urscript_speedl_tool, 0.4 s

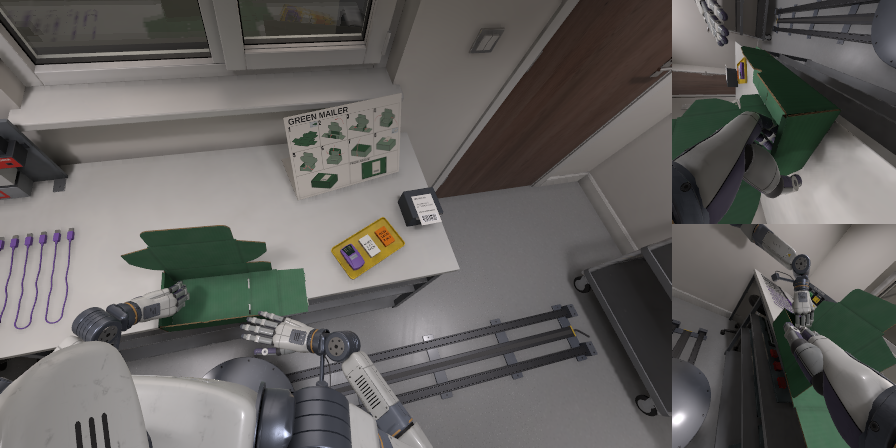R -48 989 103, -35 93 6, -91 -36 22, 29, tips 55 104 74, 27 143 97, 5 153 101, -17 145 98, -40 125 83. L -366 998 227, -17 78 60, -99 -14 -9, 54, tips 15 -9 124, 20 -78 125, 4 -78 125, -12 -79 121, -27 -80 109. Base. Camera 1793, 11 89 43, 99 -12 0

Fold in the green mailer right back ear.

speedl(in_tool([-0.129, -0.057, -0.080, 0.06, 0.68, 0.11]), a=5) # right
rq_move(177) # right
set_thumb([0.000, 0.000, 0.000]) # right
set_index([0.000, 0.000, 0.000]) # right
set_middle([0.000, 0.000, 0.000]) # right
set_ring([0.000, 0.000, 0.000]) # right
set_little([0.000, 0.000, 0.000]) # right
speedl(in_tool([-0.040, 0.000, -0.091, 0.19, 0.64, -0.03]), a=5) # left
rq_move(121) # left
set_thumb([0.000, -0.006, 0.000]) # left
set_index([0.003, -0.001, 0.000]) # left
set_middle([0.000, 0.000, 0.000]) # left
set_ring([0.000, 0.000, 0.000]) # left
set_little([0.000, 0.000, 0.000]) # left
set_base([0.000, 0.000, 0.000])
